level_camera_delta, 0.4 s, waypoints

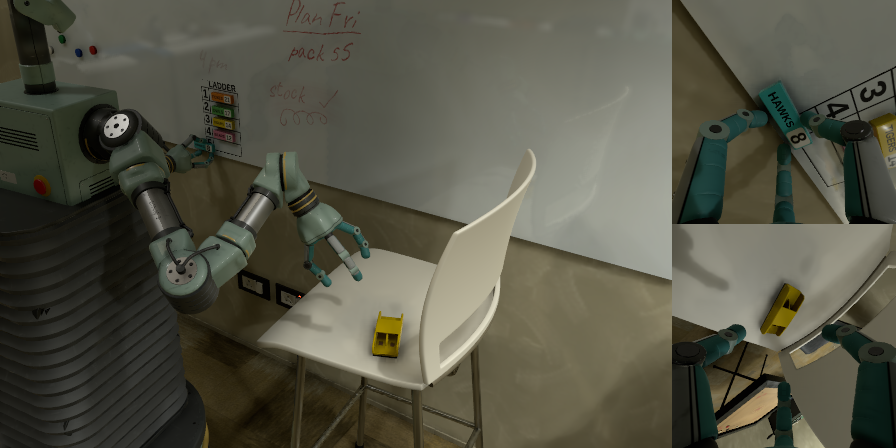R 27 660 1125, 55 82 -16, 81 -57 -14, 95, tips 0 -56 146, 48 28 146, -48 28 146. L -443 738 2041, 57 0 82, 0 -100 0, 44, tips 0 30 147, 26 -15 146, -26 -15 147. Base. Camera 1521, 0 44 90, 100 0 0

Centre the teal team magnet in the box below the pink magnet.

R500500500500500500501t500500500i500500500m501500500 L500506500500500500505t500502500i502498500m497498500 B500500500
